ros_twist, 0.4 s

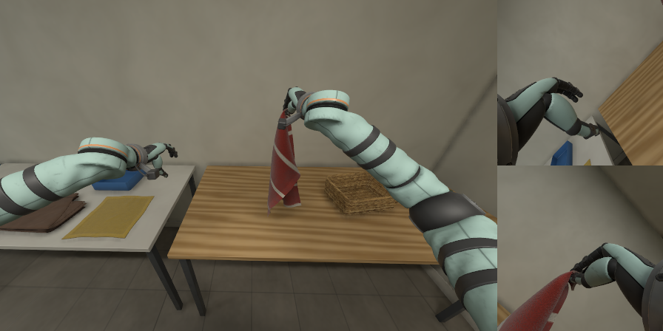R 632 -120 612, 76 8 -64, 64 7 77, 0, tips 14 32 105, 19 43 106, 3 36 104. L 550 251 462, 47 -8 -88, -87 13 -47, 60, tips 12 -3 104, 18 -76 105, 3 -75 105. Base. Head 0 30. Camera 94 2 733, 86 0 -52, 0 -100 0

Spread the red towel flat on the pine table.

right_twist: {linear: {x: 0.001, y: -0.002, z: -0.001}, angular: {x: 0.00, y: 0.00, z: 0.00}}
right_gripper: {position: 0.000}
right_thumb: {thumb_x: 0.000, thumb_y: 0.000, thumb_z: 0.000}
right_index: {index_x: 0.000, index_y: 0.000, index_z: 0.000}
right_middle: {middle_x: 0.000, middle_y: 0.000, middle_z: 0.000}
left_twist: {linear: {x: 0.001, y: -0.002, z: 0.000}, angular: {x: 0.00, y: 0.00, z: 0.00}}
left_gripper: {position: 0.060}
left_thumb: {thumb_x: 0.000, thumb_y: 0.000, thumb_z: 0.000}
left_index: {index_x: 0.000, index_y: 0.000, index_z: 0.000}
left_middle: {middle_x: 0.000, middle_y: 0.000, middle_z: 0.000}
cmd_vel: {linear: {x: 0.000, y: 0.000}, angular: {z: 0.000}}
head: {pan: 0.00, tilt: 0.00}
